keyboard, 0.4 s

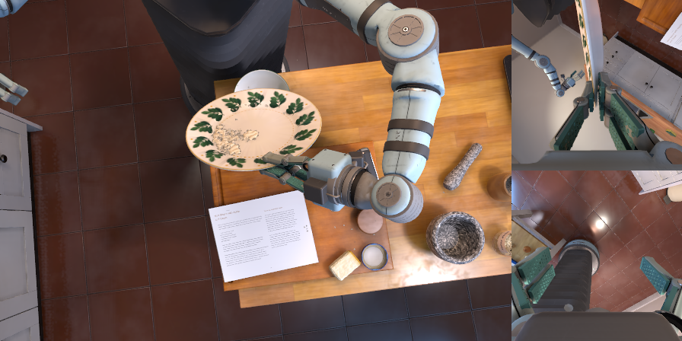R -603 957 327, 0 100 0, -79 0 61, 120. L 29 744 102, -74 59 31, 16 61 -78, 5. Camera 2083, 0 99 12, 100 0 0

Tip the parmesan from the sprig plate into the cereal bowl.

L> d17 r5 w14 k1 e4 x5
